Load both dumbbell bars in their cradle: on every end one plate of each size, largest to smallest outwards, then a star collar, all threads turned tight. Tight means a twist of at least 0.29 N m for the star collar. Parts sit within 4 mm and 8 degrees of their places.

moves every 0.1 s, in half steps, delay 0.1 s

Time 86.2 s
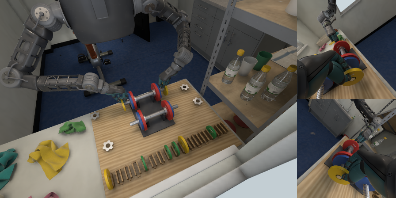C551 R446666386512598486591495541006t515536624i524558625m506557625r490543556e331607379 L514665414497600498592503540006t515463624i524442625m506442625r490457556e547608509

hold
hold
Rm499488494
R500500500t500511497i499495498m499493497 L500502500t501489496i499506498m500505497
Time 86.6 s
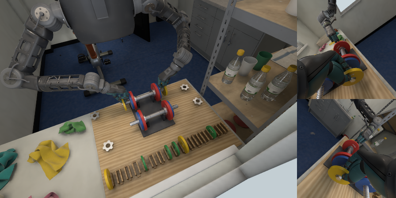C551 R447666386512598486591495541006t515536624i524558625m506557625r490543556e332608379 L513665413497600498592503540006t515463624i524442625m506442625r490457556e547608509

Rt500501500i500499500m500499500 L500500500t500499500i500501500m500501500
R500498500t500498500i500502500m500502500 Lt500502500i500498500m500498500
Rt500497500i500504500m500504500 Lt500504500i500496500m500496500
R497488501t500500499i500501500m500501500 L502490501t500501500i500499500m500499500
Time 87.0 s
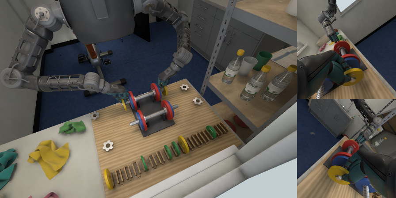C551 R447666386512598486591495541008t515535625i524558625m506557626r490543556e332608379 L513665413497600498592503540008t515465624i524442625m506441625r490457556e547608509

R496466503t500499500i500502500m500502500 L502466501t500502500i500498500m500498500
R493454501503508499500t500488500i500512500m500513500r500499504 L504452500504492502500t500513500i500487500m500487500r500501504
R489460499508526497500t500485500i500514500m500515500r500499505 L511458501508476502500t500515500i500486500m500486500r500502506
R480476495515546496500i500511500r500499505 L520474505516456504500r500502506
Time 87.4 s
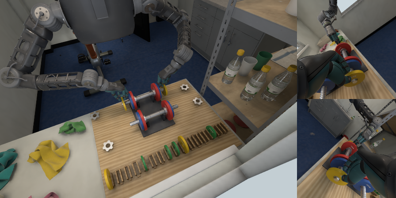C551 R446660387512598486592494539018t515530625i524564625m506564625r490543557e331606379 L513660413497600499591503541019t515470624i524436625m506435625r490458557e548606509

R469488491520568496500r500499505 L530484511522434504500r500501505
R464500487522582496500r500499505 L538494510528420507500r500500504
R464512487523588494500r500499504 L541508512528414507500
R470524487524590492500e474524565 L538522510528414507500e450520533
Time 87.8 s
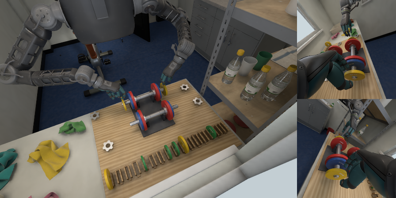C551 R441657385510599494599490496041t515519624i524575625m506575626r490541564e322606387 L519656415491599511566498575041t515482624i524425625m506425625r490460565e544605516

R477534488526590493500 L530534508529414505500e448528523
R487540491525590495500 L520540505530414506500
R494544495525590495500 L510544503530414506500
R503544499523588494500 L502544501528416507500
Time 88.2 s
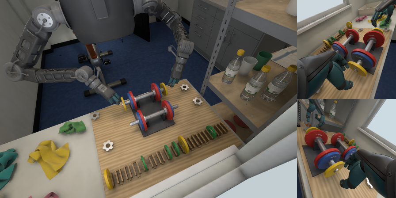C551 R436663383514599505578492437041t515518624i524575625m506575626r490540566e319613400 L524662417476595521512482598042t515482624i524425625m506425625r490459566e534610521

R506542501522586496500 L493542496526418506500
R515538505520570496500 L483540494521434504500
R528536512512542499500 L472536488513464502500
R539530515 L459528484504488500500
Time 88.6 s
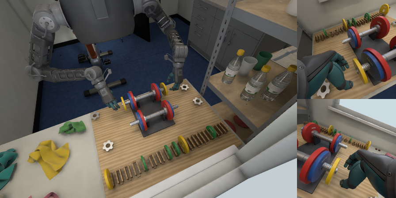C551 R438671384523597511531503405041t515518624i524575625m506575626r490540566e329627416 L523670417460590519461465585042t515482624i524425625m506425625r490459566e523619519

R553516520500504500500e553532511 L448514479
R557506524 L443504476
R557500524 L445500477
R544500520 L457500483t501500500
